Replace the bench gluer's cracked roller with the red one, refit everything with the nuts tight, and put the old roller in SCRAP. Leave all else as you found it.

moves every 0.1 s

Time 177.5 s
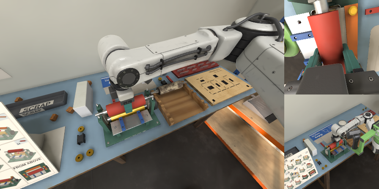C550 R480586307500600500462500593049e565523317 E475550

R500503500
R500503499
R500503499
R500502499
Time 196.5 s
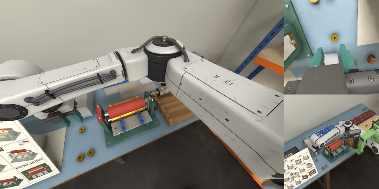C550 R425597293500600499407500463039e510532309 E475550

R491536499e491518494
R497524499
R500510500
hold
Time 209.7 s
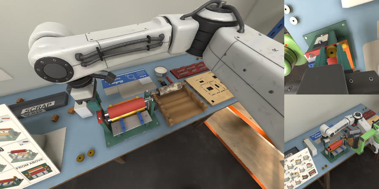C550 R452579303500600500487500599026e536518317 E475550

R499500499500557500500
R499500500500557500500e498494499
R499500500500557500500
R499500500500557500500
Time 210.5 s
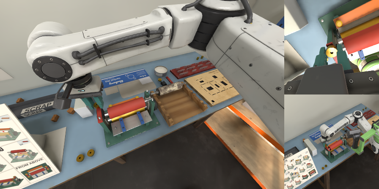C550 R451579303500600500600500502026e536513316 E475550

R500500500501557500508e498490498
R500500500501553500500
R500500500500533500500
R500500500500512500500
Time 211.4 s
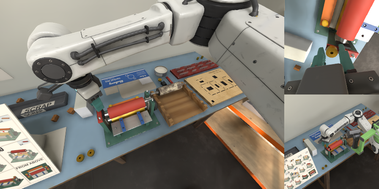C550 R451579303500600500577500436034e536510316 E475550

R500499500500454500500e501505501
R500500500500444500500
R500499500500444500500e501505501
R500500500500444500500
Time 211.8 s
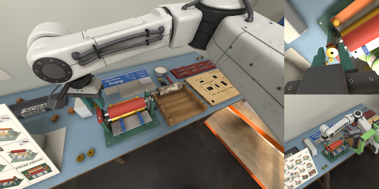C550 R451579303500600500600500505034e536513316 E475550

R500500500500443500500e501506501
R500500500500443500500
R500499500500443500500e501505501
R501500500500443500500
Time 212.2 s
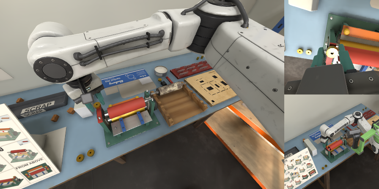C550 R451579303500600500564500577034e536516317 E475550

R500500500500444500500e499503500
R500500499500444500500
R500499499500443500500
R501499500500443500500e501504501
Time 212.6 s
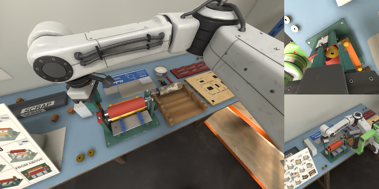C550 R451579303500600500486500599034e537518317 E475550

R500500500501444500500
R500500500501444500500
R500500500500443500500e500504500
R500499500500443500500
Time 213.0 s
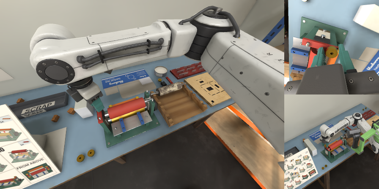C550 R451579303500600500417500556034e537520317 E475550

R500499500500443500500e500502500
R500500500500443500500
R500500500500444500500e499502500
R500500499500444500500
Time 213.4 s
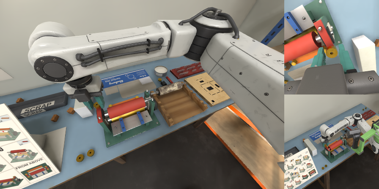C550 R451579303500600499403500477034e536521317 E475550

R500499499501443500500
R500500500500443500500e499503500
R500500500500444500500
R500500500500444500500e500501500
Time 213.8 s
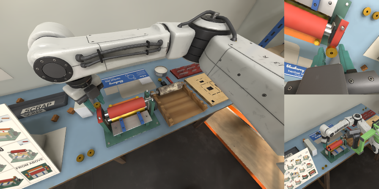C550 R451579303500600500452500412034e536523317 E475550

R500500500500447500466
R500499500500465500500
R500499500500489500500
R501500500500519500500e501496500
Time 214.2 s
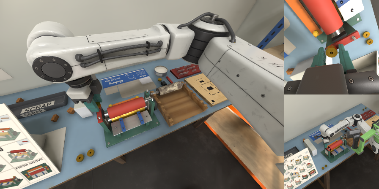C550 R451579303500600500500500400029e536524317 E475550

R501500500500544500500
R501500499500555500500
R501500499500557500500e501496500
R500500499500557500500
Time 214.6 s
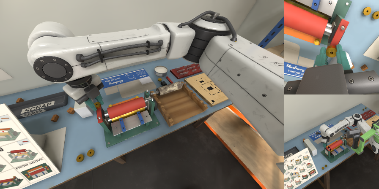C550 R451579303500600500435500424024e536522317 E475550

R500500499500558500500
R500500499500558500500e501498500
R500500499500557500500
R500500499500557500500e501496500
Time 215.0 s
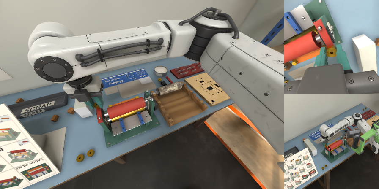C550 R451579303500600500400500498024e536522317 E475550

R500500499500557500500
R500500499500557500500e499493499
R500500499500557500500
R499500499500557500500
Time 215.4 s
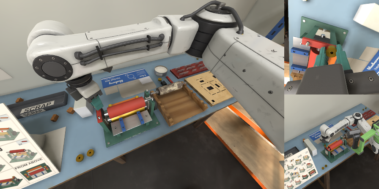C550 R452578303500600500431500572024e537519317 E475550

R499500499500557500500e500496500
R499500499500557500500
R499500499500557500500e498492499
R499500499500558500500
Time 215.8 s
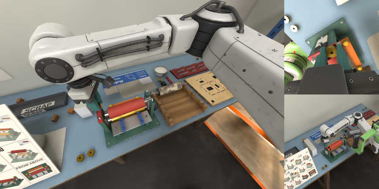C550 R452579303500600500507500600024e536518317 E475550

R499500500500558500500
R499500500500557500500e498495499
R499500500500557500500
R499500500500557500500e499493499
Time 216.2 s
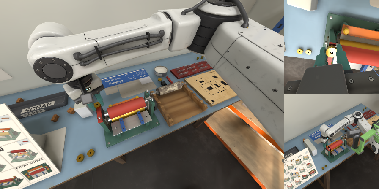C550 R452579303500600500579500561024e536515317 E475550

R499500500500557500500
R499500500500557500500e499494499
R499500500500557500510
R500500500500558500500e501493499
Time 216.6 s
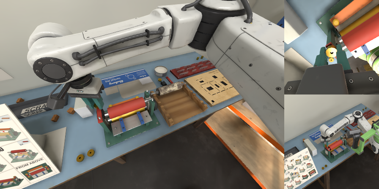C550 R451579303500600500599500483024e536513316 E475550

R500500500500554500500
R500500500501534500500
hold
R500500500500502500500
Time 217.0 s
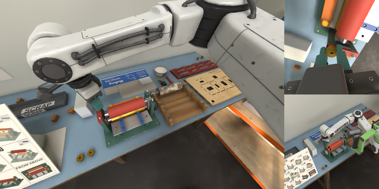C550 R451579303500600500577500436024e536511316 E475550

hold
hold
hold
R500500500500477500500e500500500
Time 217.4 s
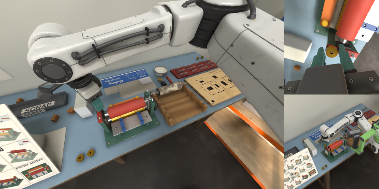C550 R451579303500600500577500436034e536512316 E475550

R500500500500453500500
R500500500500444500500e501505501
R500500500500444500500
R501499500500444500500e501505501
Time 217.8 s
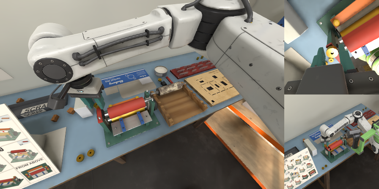C550 R451579303500600500600500505034e536514316 E475550

R501500500500443500500
R500499500500443500500e501506501
R500500500500443500500
R500500500500444500500e499503500
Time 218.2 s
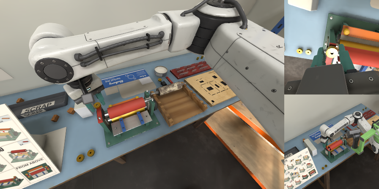C550 R451579303500600500563500577034e536517317 E475550

R500500499500444500500
R500499499500443500500
R500499500500443500500e501505501
R500500500500444500500
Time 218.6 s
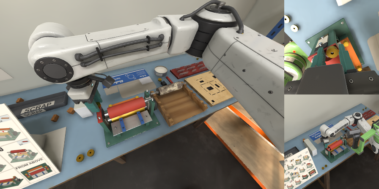C550 R451579303500600500485500599034e536519317 E475550

R500500500500444500500e500501500
R500500500500443500500
R500499500501443500500
R500500500501444500500e499503500
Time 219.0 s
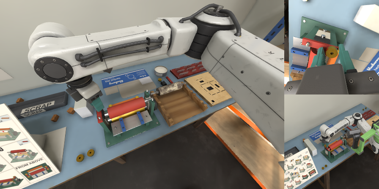C550 R451579303500600500417500556034e536520317 E475550

R500500500500444500500
R500499500500443500500e499502500
R500500500500443500500
R501500499500443500500e499502500
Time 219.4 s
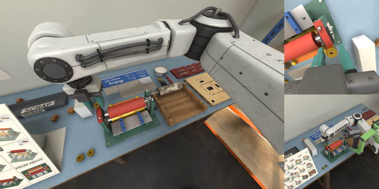C550 R451579303500600500403500476034e536522317 E475550

R500500499500444500500
R500499500500444500500
R500500500500443500500e499503500
R500500500500443500500
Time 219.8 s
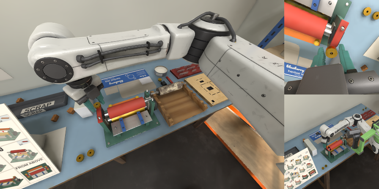C550 R451579303500600500452500412034e536523317 E475550

R500499500500447500466e500501500
R500499500500466500500
R500500500500489500500
R500500500500519500500
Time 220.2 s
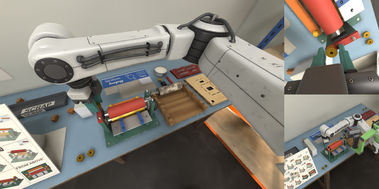C550 R451579303500600500500500400033e536524317 E475550

R500500500500544500500e501497500
R500500499500555500500
R500500499500557500500e501496500
R500500499500557500500
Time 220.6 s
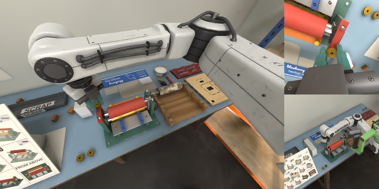C550 R451579303500600500434500425025e536523317 E475550

R500500499500557500500e501496500
R500500499500556500500
R500500499500556500500e502496500
R500500499500557500500
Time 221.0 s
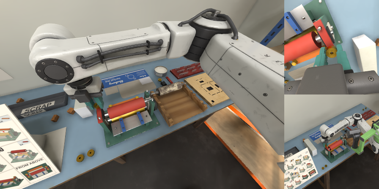C550 R451580303500600500400500498025e536521317 E475550

R500500499500557500500e501497500
R500500499500557501500
R499500499500557501500e501496500
R499500499500557500500
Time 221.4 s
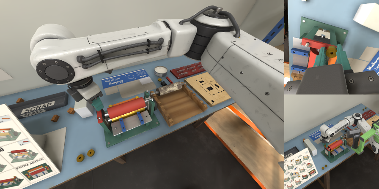C550 R451580303500600500432500573025e536520317 E475550

R499500499500557500500e498494499
R500500499500557500500
R500500500500557500500e502496500
R500500499500556501500
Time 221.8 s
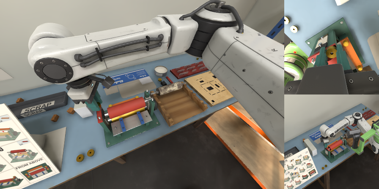C550 R451580303500600500508500600024e536518317 E475550

R500500499500556500500e499493499
R500500499500557500500
R500500499500557500500
R500500499500557500500e499493499
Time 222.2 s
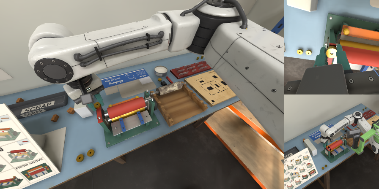C550 R451579303500600500579500561024e536516317 E475550

R500500499500557500500
R500500499500557500500
R500500499500557500510e500494499
R500500499500557500500
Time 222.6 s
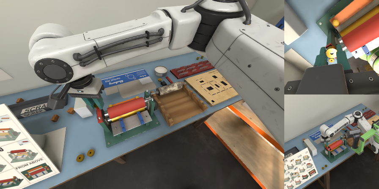C550 R451580303500600500598500482024e536513316 E475550

R500500499500553500500
R500500499500533500500e500494499
R500499500500513500500
hold
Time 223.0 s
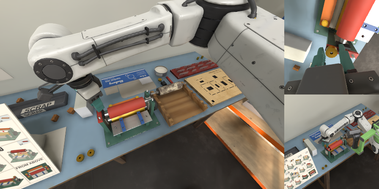C550 R451580303500600500577499436034e536511316 E475550

hold
hold
hold
R500500500501478500500
R500500500500456500500
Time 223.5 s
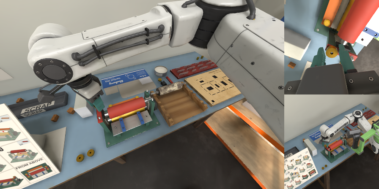C550 R451580303500600500589500454034e536512316 E475550

R500500500500447500500e500506501
R500499500500447500500
R500499500500446500500e501505501
R500500500500446500500
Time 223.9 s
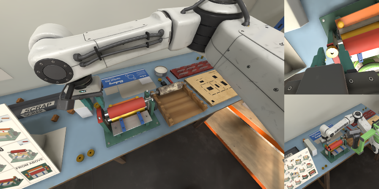C550 R451580303500600500595500530034e536515316 E475550

R500500500500447500500e502505501
R500500500500447500500
R500500500500446500500e499503500
R500500500500446500500
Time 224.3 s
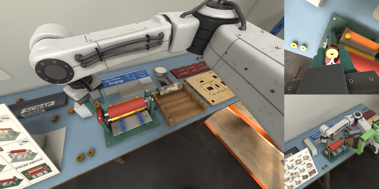C550 R451580303500600500546500589034e536517317 E475550

R500499499500447500500
R501499500500447500500e501505501
R501500500500446500500
R500500500500446500500e499502500
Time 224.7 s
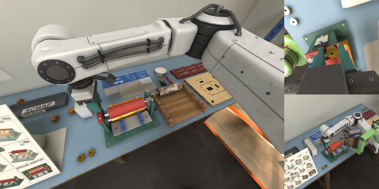C550 R451580303500600499469500595034e537520317 E475550

R500500500501447500500
R500499500501447500500
R500499500500447500500e499502500
R500500499500446500500
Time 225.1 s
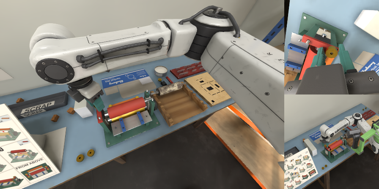C550 R451580303500600500411500546034e536521317 E475550

R500500499500446500500
R500500500500447500500e500502500
R500500500500447500500
R501499500500447500500
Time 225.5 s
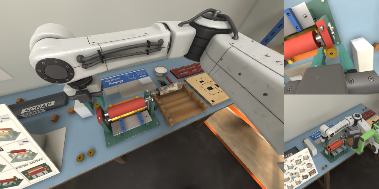C550 R451580303500600500405500469034e536522317 E475550

R500500500500446500500e499503500
R500499500500446500500
R500500500500447500500e500500500
R500500500500447500500
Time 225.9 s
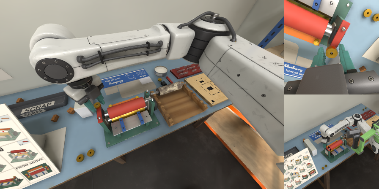C550 R451580303500600500454500411034e536523317 E475550

R500499500500446500500
R500499500500450500466e500501500
R500500500500467500500
R500500499500486500500
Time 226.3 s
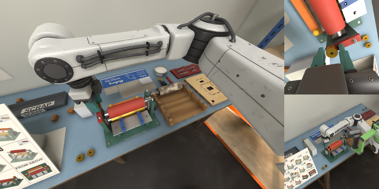C550 R451579303500600500512500401034e536524317 E475550

hold
hold
hold
hold
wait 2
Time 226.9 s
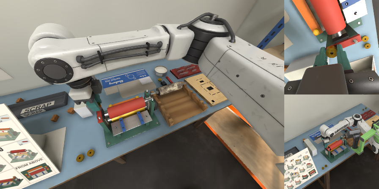C550 R451579303500600500513500401025e536524317 E475550

R500500500500523500500
R500500500500546500500e500499500
R500500499500556500500
R500500499500557500500e501496500
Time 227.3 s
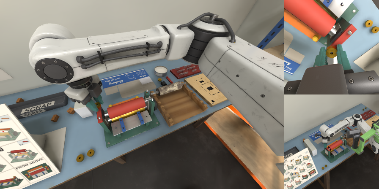C550 R451580303500600500460500408025e536524317 E475550

R500500499500557500500
R500500499500557500500e501496500
R500500499500557500500
R500500499500557500500e501497500
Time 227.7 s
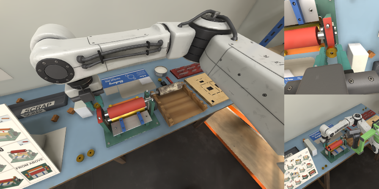C550 R451580303500600500405500468025e536523317 E475550

R500500499500557500500
R500500499500556500500e501496500
R500500499500556500500
R500500499500557500500e498493499
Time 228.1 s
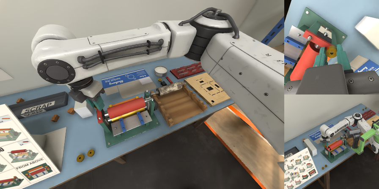C550 R451580303500600500412500548025e537522317 E475550

R499500499500557500500
R499500499500556500500
R499500499500549500500e500498500
R499500499500541500500
